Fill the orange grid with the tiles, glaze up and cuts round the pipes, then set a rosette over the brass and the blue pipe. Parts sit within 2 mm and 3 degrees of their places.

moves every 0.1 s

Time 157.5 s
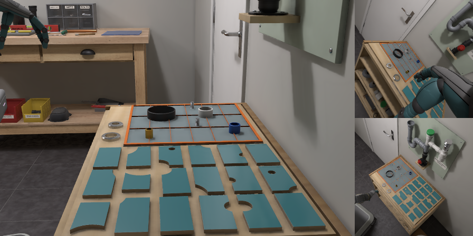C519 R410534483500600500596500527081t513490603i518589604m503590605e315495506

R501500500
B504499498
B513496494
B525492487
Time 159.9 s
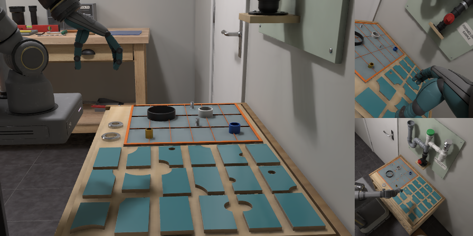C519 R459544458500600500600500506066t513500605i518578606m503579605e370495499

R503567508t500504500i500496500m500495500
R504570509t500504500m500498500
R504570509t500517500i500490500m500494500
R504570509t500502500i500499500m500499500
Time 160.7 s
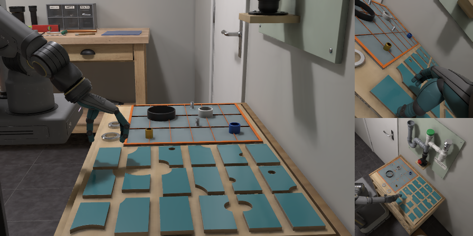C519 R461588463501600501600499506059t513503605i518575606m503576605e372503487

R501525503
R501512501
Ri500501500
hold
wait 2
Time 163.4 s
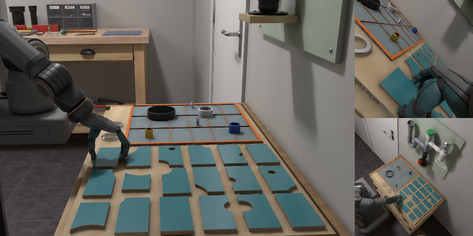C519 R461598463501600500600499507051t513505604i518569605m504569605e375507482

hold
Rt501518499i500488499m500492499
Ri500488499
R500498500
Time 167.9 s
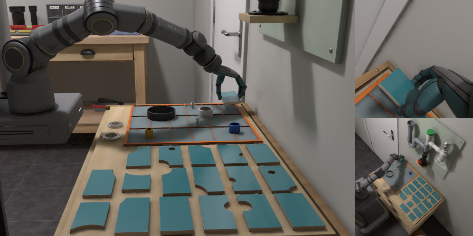C519 R546588563510599505599490506051t513505605i518568605m503569605e451520519

R501518502491499499500e506511507
R501522502491499499500e508515506
R502519500e507516500
R501513499e505512498
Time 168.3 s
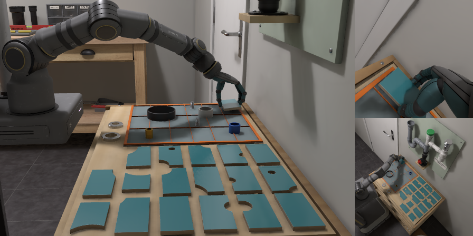C519 R546594563511599496599489508051t513505605i518568605m503569605e453524521

R501508500e503509496
R500504501e502507497
R500501502e502506497
R500501502503500500500e501507493
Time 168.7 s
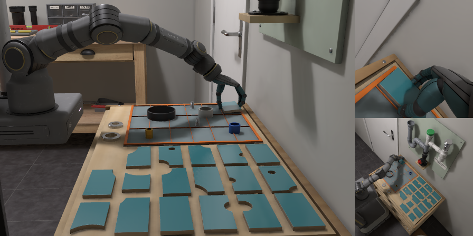C519 R546596564511599496599489508051t513505604i518568605m503569605e454526520

R500502500505500501500e501507491
R498502499505500502500
R496502499t501514499i500492499m500495499
R496502499501500502500t500505500i500497500m500498500
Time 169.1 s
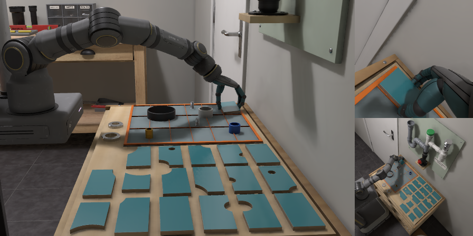C519 R546597564509600501599491507051t512505604i518569605m503569605e454528517

Rt500499500i500501500m500501500
Rt500498500i500501500m500501500
Rt500498500i500501500m500501500
Rt500497500i500501500m500502500
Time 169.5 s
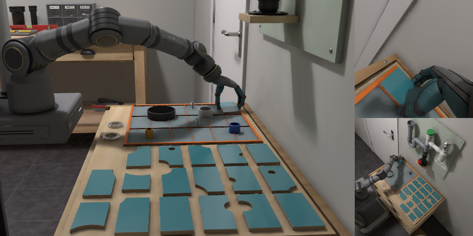C519 R545597564508600501599492507055t512504604i518572605m503572605e454528517

Rt500495500i500505500m500506500
Rt500495500i500506500
Rt500496500
Ri500501500m500501500
Rt501498500
Rt501499500
Rt501500500
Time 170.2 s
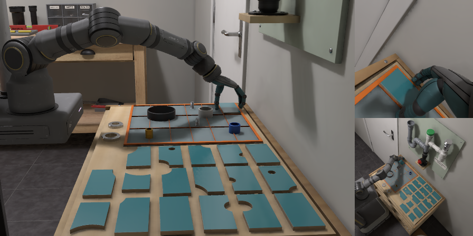C519 R545597564508600501599492507066t513498604i518577605m503577605e454528517

hold
Rt500501500
hold
Rt500502500
R500493500t500505500i500499500m500499500
R500481499t500505501i500496501m500498500
R500468499t500510501i500492501m500495500
R500459499t500516500i500489500m500494500
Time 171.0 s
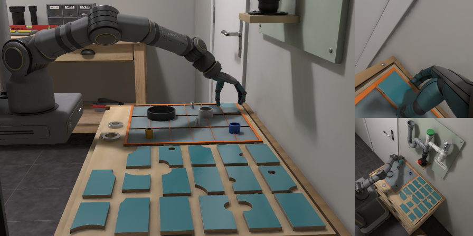C519 R545592564508600501599492507057t513504605i518573606m503575605e453526516

R500455500t500498500i500502500m500501500
R500453500t500494499i500507499
R500460500
R500474499
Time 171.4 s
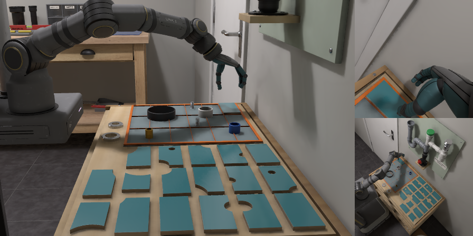C519 R545577564508600501599492507058t513504605i518575605m503575605e451521516

Ri500501500
hold
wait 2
R500499499
R500497498
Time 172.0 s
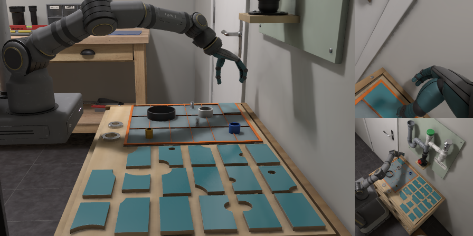C519 R545575564508600501599492507060t513503604i518576605m503575605e451520516

R500494494501501500500
R500489489502502499500
R500484482504504499500
R499479477505505499500
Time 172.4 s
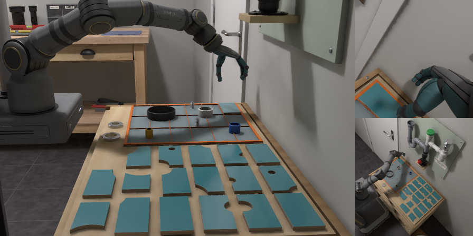C519 R545571560509600503599491504060t513503604i518576605m503575605e449519514

R498474472506506499500
R496469468507507498500
R494464463507508498500
R491461459508509497500
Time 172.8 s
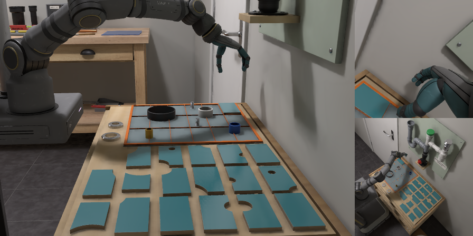C519 R544561550512599510599489495060t513503604i518576605m503575605e445514507

R489458455508510497500
R485455453508511497500
R481454452507511497500
R476454452507512497500e459474484
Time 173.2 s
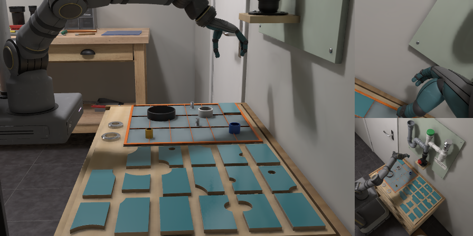C519 R540546534517597517597486482060t513503604i518576605m503575605e435508499

R472455452506512497500e456473488
R468457454506512497500e453473492
R464461457505513497500e452475497
R461467461504513499500e451475503
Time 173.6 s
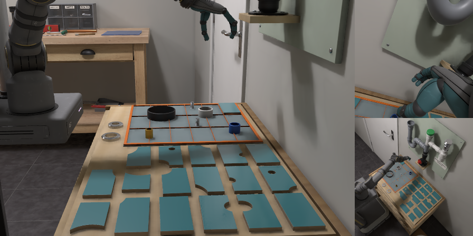C519 R529532519524595521593484468060t513503604i518576605m503575605e420499496

R460474464502514500500e453476510
R459483468501515502500e455477517
R459492471500516504500e459478525
R463500474492516506500e467477538
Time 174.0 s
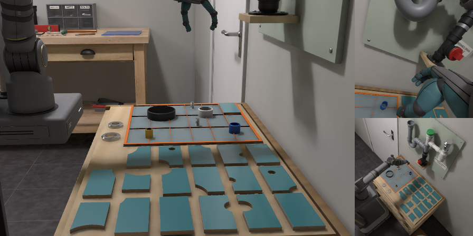C519 R516526509525595517587486452060t513503604i518576605m503575605e404491500

R471504478479515507500e481477554
R481505481467512508500e495480566
R488505484459510510500e506486573
R492507484456508513500e515494575
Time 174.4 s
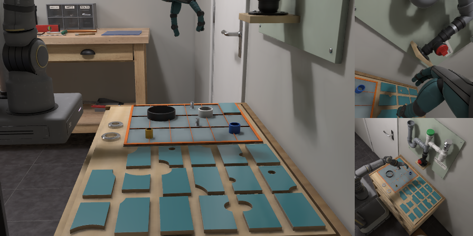C519 R509528501517596480581475447060t513503604i518576605m503575605e399484519

R493513483456506517500
R496522482464503521500e530509562
R500531484478499523500e532511540
R504537485492496524500e532511518
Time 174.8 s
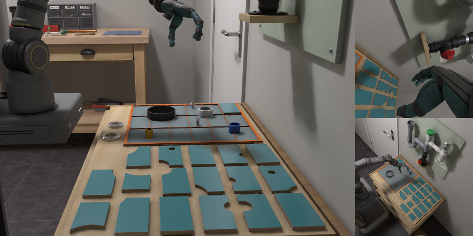C519 R507535495496583444586475455060t513503604i518576605m503575605e408486540

R505541486502493523500e531510502
R506543486507491522500e530509493
R506545485510491521500e529509488
R505546485511490519500e528510483
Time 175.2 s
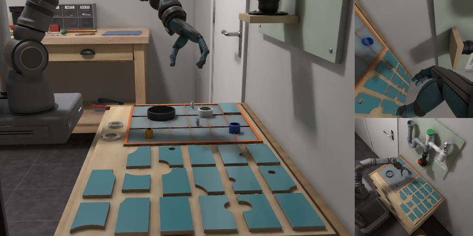C519 R508549490479583449593500463060t513503604i518576605m503575605e418489540

R505546484513490517500e527510478
R504545484515489514500e524510474
R504543484516490511500e521510471
R504540484517490508500e518510468
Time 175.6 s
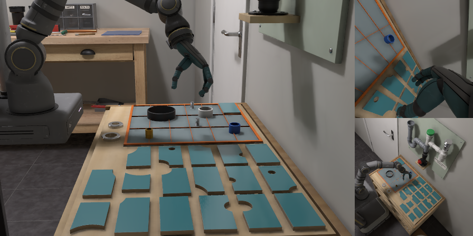C519 R510564486470586459595521476060t513503604i518576605m503575605e427492533

R504535485517490504500e514510466
R505530484517491502500e510509465
R505525484517491499500e507509465
R505520484516492497500e504509465
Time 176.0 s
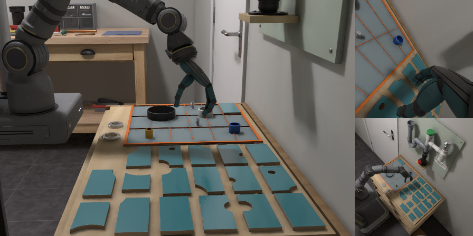C519 R511575481471592473596527491060t513503604i518576605m503575605e431496522

R505515484515493494500e500508466
R506510483514494492500e497508467
R506505483513495491500e495507468
R506502482511496491500e494507470
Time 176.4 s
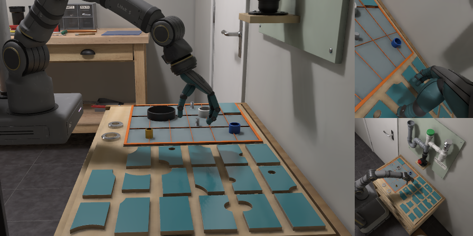C519 R514578477481597487598520501060t513503604i518576605m503575605e431499511

R506498482510497490500
R505496483508498490500
R504494483507498490500
R504494485505499491500
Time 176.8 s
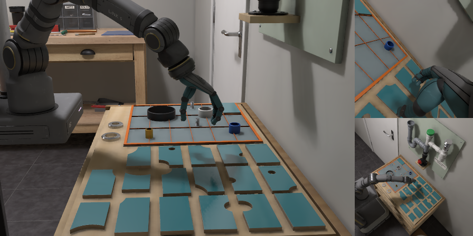C519 R516577471492600495599509505060t513503604i518576605m503575605e429500503

R503494486504499492500
R503493488503499493500
R501494490503500494500
R501495492502500496500
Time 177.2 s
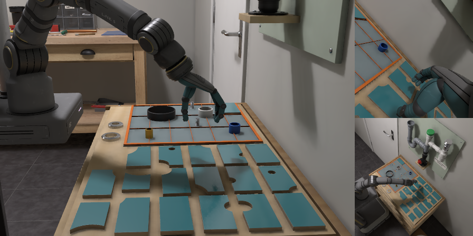C519 R517575468499600499600501506060t513503604i518576605m503575605e426501498

R501497495501500497500
hold
hold
R500500500
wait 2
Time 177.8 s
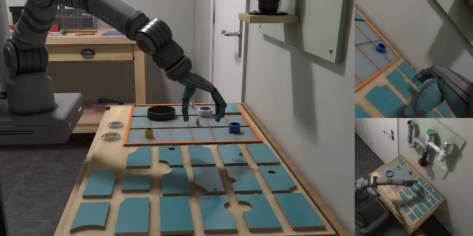C519 R517575466501600500600499506060t513503604i518576605m503575605e426502497

hold
hold
R500500501
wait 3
R501502500
R500511500
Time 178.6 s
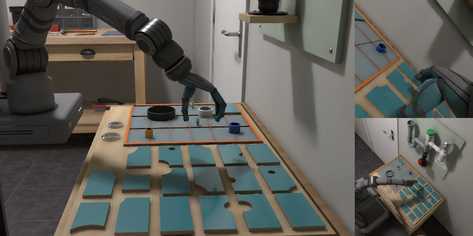C519 R517575467501600500600499506060t513503604i518576605m503575605e426502497

R500522500
R500535501
R500541501501500500500
R500540501
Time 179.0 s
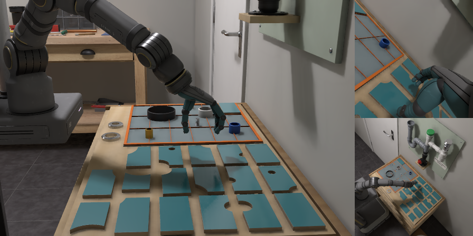C519 R517584467501600500600499506060t513503604i518576605m503575605e427505495

R500532500
R500520500
hold
R500503500
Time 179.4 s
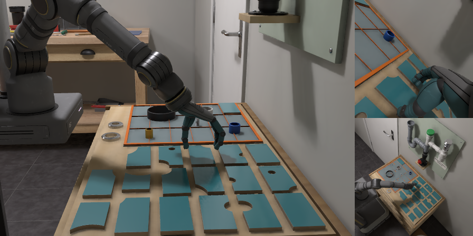C519 R517593467501600501600499506060t513503604i518576605m503575605e429508492

hold
hold
R501506499
R501513499499500501500
R501516499
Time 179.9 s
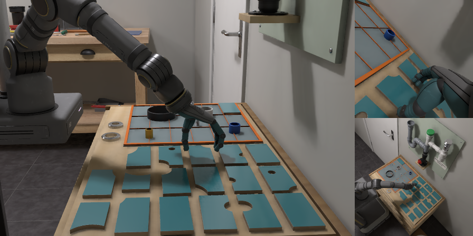C519 R517594467501600500600499506060t513503604i518576605m503575605e429509492

R500515500t500503500i500497500m500497500
R500509500t500506500i500495500m500495500
R500506500i500495500m500495500
Rt499500500i500495500m500495500
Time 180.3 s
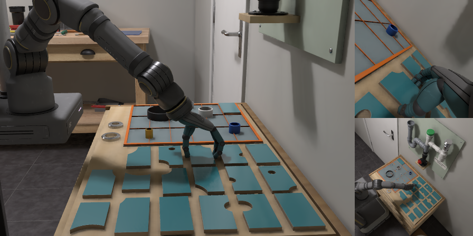C519 R517598466501600500600499506053t513506604i518572605m503572605e430511491

Rt500504500i500497500m500499500
Rt500512500i500494500m500497500
Rt501519499i500491500m500496500
Rm500495499
Rt501518498i499489499m500494499
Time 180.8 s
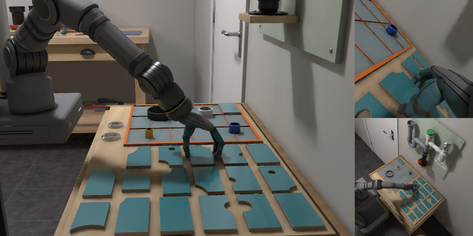C519 R517598466501600500600499506051t513507605i518571605m503572605e430511491

R501498500
R501490500
R495479500
R484466500
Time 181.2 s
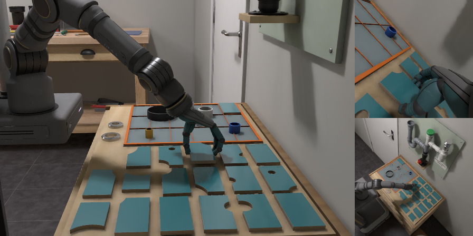C519 R516595466500600500600500506051t513508605i517571605m503572605e430510491

R469463499
R455469498
R445480498
R440490498
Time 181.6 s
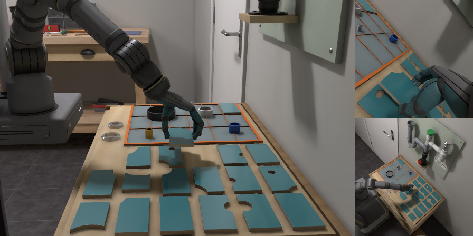C519 R502585466501600499600499506051t513508605i517571605m503572605e419500494

R439496498
R438500498
R438503498
R438507498
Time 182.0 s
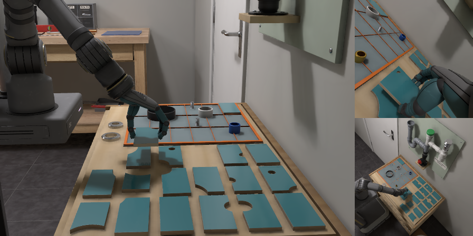C519 R482585465501600499600499506051t513508605i517571605m503572605e406493497

R442514498
R448520498
R458523499e478502494
R469521499
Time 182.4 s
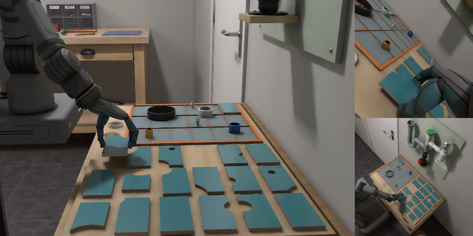C519 R465591464501600499600499506051t513508605i517571605m503572605e397491498

R480515499
R490508499
hold
hold
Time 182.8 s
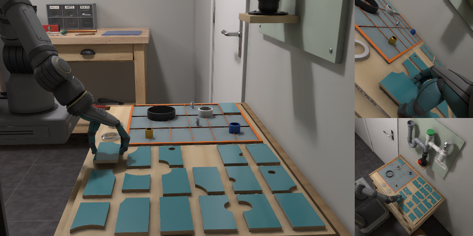C519 R461594463501600500600499506051t513508605i517571605m503572605e394492496

hold
hold
R499505500501500500500
R499509500
R499511500
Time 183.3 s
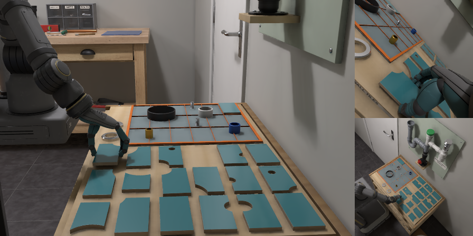C519 R461596463501600500600499506051t513508605i517571605m503572605e394493495

R500509500t501513499i500492500m500496500
R500506500t500504500i500497500m500498500
Rt500499500i500501500m500501500
Rt500499500i500501500m500501500
Rt500499500i500502500m500502500
